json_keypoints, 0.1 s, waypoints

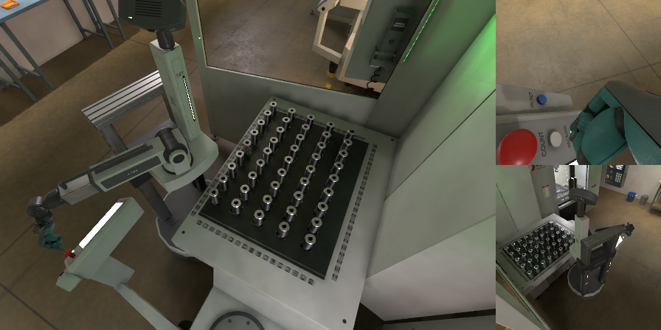R 1 -632 66, 57 18 -80, -33 -84 -43, 0, tips 22 45 81, 18 50 119, 6 37 87, -9 32 79, -19 32 71. Base. Camera 831 -275 1216, -40 40 -83, 71 70 0
{"arm": {"points": [-67.4, -654.2, 161.5, 4.6, -623.8, 69.9, -2.0, -640.7, 61.3], "thumb": [22.4, 45.4, 80.7], "index": [17.6, 50.3, 119.4], "middle": [6.0, 36.9, 87.3], "ring": [-8.8, 31.6, 78.5], "little": [-19.1, 32.0, 71.3]}, "base": [0.0, 0.0, 0.000]}

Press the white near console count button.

{"arm": {"points": [-53.4, -647.5, 143.8, 18.7, -617.1, 52.2, 12.1, -633.9, 43.7], "thumb": [22.3, 45.7, 80.4], "index": [17.4, 49.4, 119.1], "middle": [6.1, 36.8, 86.9], "ring": [-8.9, 31.5, 78.2], "little": [-19.0, 32.5, 72.2]}, "base": [-0.3, 0.2, 0.000]}
